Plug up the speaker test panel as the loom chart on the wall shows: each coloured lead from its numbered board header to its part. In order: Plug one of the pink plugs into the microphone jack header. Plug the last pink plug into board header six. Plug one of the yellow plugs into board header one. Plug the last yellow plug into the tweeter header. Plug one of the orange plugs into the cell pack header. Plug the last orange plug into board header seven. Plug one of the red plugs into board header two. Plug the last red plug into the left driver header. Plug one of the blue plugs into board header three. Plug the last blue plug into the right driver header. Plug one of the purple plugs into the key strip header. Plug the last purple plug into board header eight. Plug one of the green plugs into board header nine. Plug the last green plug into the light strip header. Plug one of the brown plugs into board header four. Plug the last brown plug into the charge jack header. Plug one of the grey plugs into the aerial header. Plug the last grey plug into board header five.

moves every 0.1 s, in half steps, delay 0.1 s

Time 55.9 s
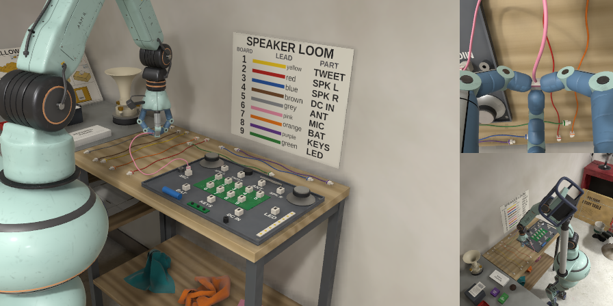C522 R446620576495600496492503600008t500486632i511507632m491505630e426489531

R553500451497568505500
R553500451500568506500
R555500450498568504500
R555500450498568504500i488489488m508496495
R553502448500568506500
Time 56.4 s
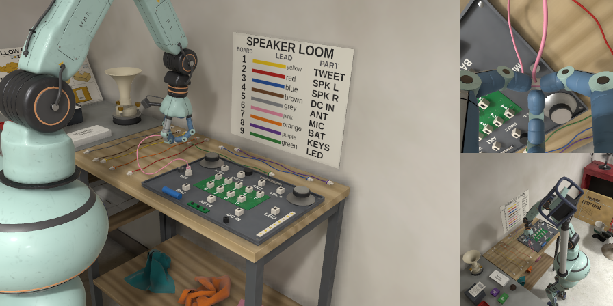C522 R461620563488599501555506583008t500486632i511506632m491505630e435488523

R552504450501566504500
R555506450501566504500
R556510449501566504500
R559520443503554503500
R561528442501536502500
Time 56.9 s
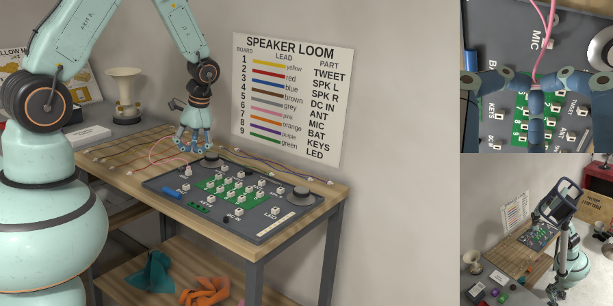C522 R476623549486599510592509538008t500486632i511506632m491505630e444490515

R549530455500518500500t500508495i490490490m506498497
R527528474t500507495m504499498
R514516488t500506496i491491491m503499499
hold
R500500500
